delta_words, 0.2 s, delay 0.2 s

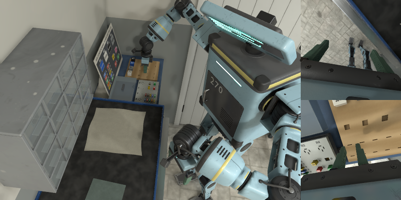R 16 1040 1255, 1 100 -1, 11 1 99, 26. L 149 847 434, 0 100 0, -41 0 91, 110. Base. Camera 1098, 3 73 68, 100 -5 0

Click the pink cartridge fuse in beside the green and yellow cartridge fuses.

R left 16 down 1 away 96 tipaway 0 L right 0 B500500500
